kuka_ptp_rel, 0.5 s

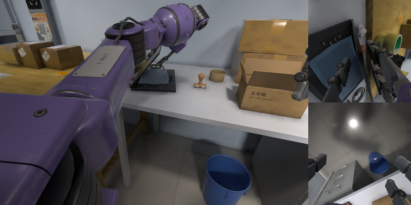R joints 151 38 -58 87 -72 115 -91, 554 102 216, 0 0 -100, 0 100 0, 128. L joints 138 95 -86 50 52 -115 25, 555 744 145, -46 55 -70, -62 36 70, 42. Torso joints 109. Camera 243 82 325, 37 79 -50, 91 -42 0

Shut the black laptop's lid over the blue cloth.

R: PTP_REL {A1 -0.13, A2 -0.05, A3 -0.10, A4 -0.26, A5 -0.15, A6 -0.03, A7 -0.27}
L: PTP_REL {A1 5.18, A2 -4.68, A3 -1.50, A4 -6.43, A5 6.75, A6 2.54, A7 2.83}
